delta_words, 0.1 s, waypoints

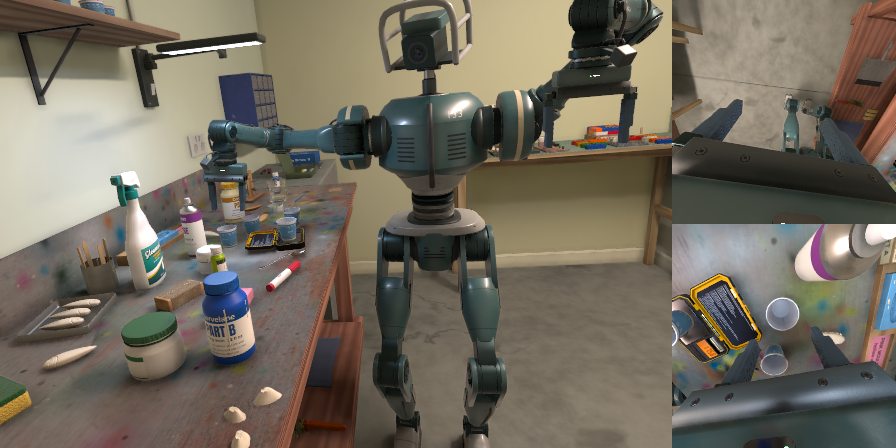R -336 279 1178, -10 100 -1, -99 -10 10, 72. L 438 122 777, 0 100 0, -98 0 21, 110. Base. Camera 392, -3 29 96, 100 10 0

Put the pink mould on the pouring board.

R right 46 up 3 near 87 cw 1 tipright 2 L right 0 B500500500
